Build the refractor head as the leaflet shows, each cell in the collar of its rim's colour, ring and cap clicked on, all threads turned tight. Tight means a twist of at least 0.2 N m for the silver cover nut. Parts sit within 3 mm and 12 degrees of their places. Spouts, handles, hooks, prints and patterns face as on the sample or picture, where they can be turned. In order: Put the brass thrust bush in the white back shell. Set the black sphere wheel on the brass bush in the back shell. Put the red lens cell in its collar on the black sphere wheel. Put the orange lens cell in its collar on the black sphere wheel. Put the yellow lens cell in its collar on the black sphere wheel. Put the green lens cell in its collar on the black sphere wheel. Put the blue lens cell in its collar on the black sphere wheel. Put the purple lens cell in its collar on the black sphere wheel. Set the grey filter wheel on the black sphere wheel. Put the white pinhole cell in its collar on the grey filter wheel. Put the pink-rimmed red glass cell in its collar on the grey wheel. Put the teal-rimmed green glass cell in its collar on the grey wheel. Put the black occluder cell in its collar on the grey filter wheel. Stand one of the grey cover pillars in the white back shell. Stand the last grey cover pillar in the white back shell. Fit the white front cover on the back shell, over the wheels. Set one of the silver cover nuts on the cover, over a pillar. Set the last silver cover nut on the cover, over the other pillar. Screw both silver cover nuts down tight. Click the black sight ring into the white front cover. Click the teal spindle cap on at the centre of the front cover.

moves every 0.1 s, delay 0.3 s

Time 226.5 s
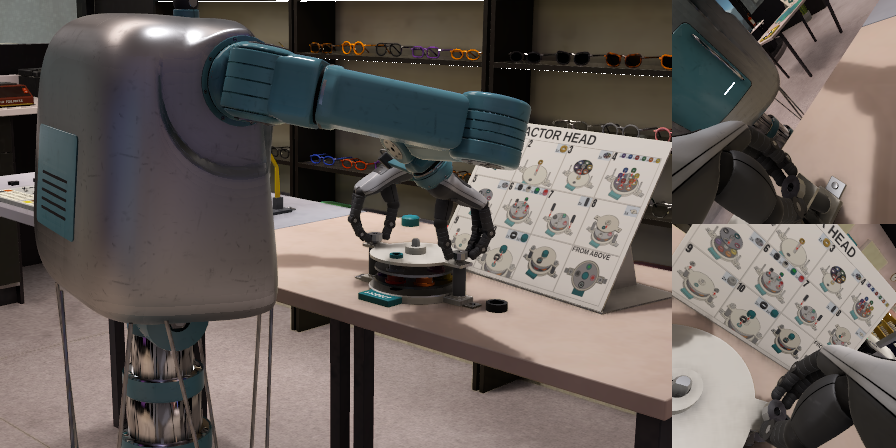C512 R553597659499600499589501546025t516527624i524567625m507567625e550537575 L519597694500600499585500553025t515474624i524434625m507434625e478534731

R500499500501457501500i500502501 L500500500499459500500
R500499500501461501500t499498501m500501501 L500500500500463500500
R501500500501464501500 L500500500500464500500t501500500e475493522
R501500500501465500500i500501500e503494508 L500500501499465500500
R501500500501465500500 L500500501499465500500
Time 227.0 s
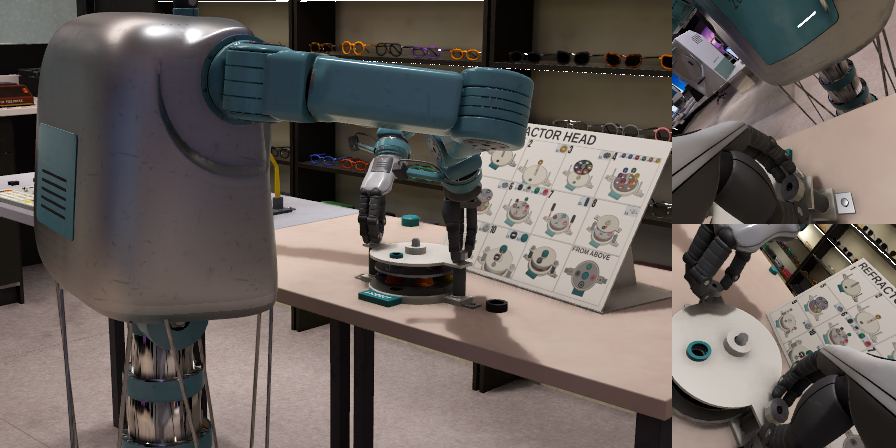C512 R552597659500600498523502597030t516525624i524569625m507569625e549528566 L519597694501600500516500599033t515477624i524430625m507430625e463533749

R500499501500467500500e503504513 L500500500500468500500e488477510
R499499500500470500500 L500499499500471500500
R499499500501472500500 L500500500500472500500
R499500500501473500500 L499500500499473500500
R499501500500472500500 L499500499499473501500e497490501
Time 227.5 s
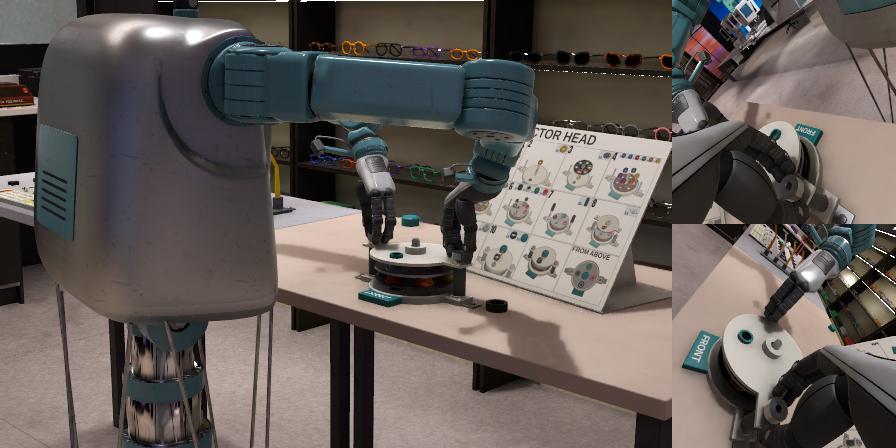C512 R553597659501600499462501593032t515523624i524570625m507571626e551528572 L519597694501600501455500590033t515477624i524430625m507430625e455523755

R500501500499472500500 L499500499499472501500e491514506
R501500501500472500500 L500500500500471500500e489532507
R500500500500471500500 L501500501500470500500e492536504
R500501500500462499500 L501500501500462500500
R501501500500452499500e498500547 L501500500501452500500
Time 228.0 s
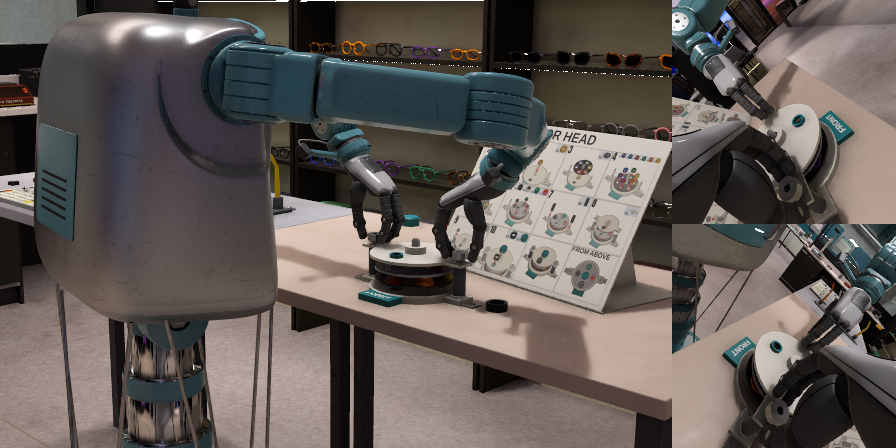C512 R553597659500600500422500562032t515523624i524570625m507571626e552532583 L518597694500600500418500557033t515477624i524430625m507430625e452524757

R500500500500446500500 L502500500501446499500
R500500500500445500500t500502500i500498500m499498500 L501500500500444499500t500499500i500502500m500502500
R500501500500448499500t500506500i500495500m499494500e491496542 L500500499500447500500t500495500i500505500m500505500
R501500500499453499500i500495500 L500500499501453500500m500505500
R501499500499463499500t500505500i500495500m500495500 L500501499501463501500i500505500m500505500e524511472
